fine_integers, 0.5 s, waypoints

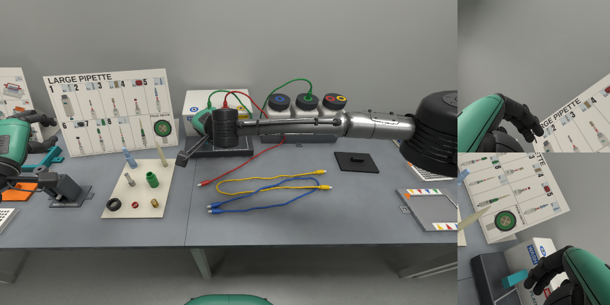R 532 60 181, 40 -12 -91, 74 63 24, 23, tips 15 28 124, 24 65 125, 6 66 125, -10 40 66, -21 39 59. L 474 453 254, 81 17 -57, -56 -11 -82, 23, tips 15 -28 124, 24 -65 125, 7 -66 125, -10 -41 66, -22 -40 59. Base. Head 0 43. Camera 109 0 566, 68 0 -73, 0 -100 0
53190,6004,18132,11895,24402,920,2263,1527,2779,12413,2374,6524,12549,645,6560,12507,-970,4001,6586,-2130,3863,5932,47373,45268,25431,-17684,14407,-7519,2267,1533,-2780,12437,2390,-6513,12530,653,-6580,12514,-997,-4055,6582,-2154,-3953,5932,0,0,0,15,7558

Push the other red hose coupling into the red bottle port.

49784,7373,13323,16436,26698,1106,2279,1513,2782,12412,2374,6576,12562,649,6580,12516,-976,4005,6577,-2071,3865,5896,47356,45276,25435,-17681,14406,-7521,2301,1524,-2791,12437,2397,-6515,12578,654,-6573,12519,-998,-4056,6596,-2129,-3948,5854,8,-8,-2,15,7554
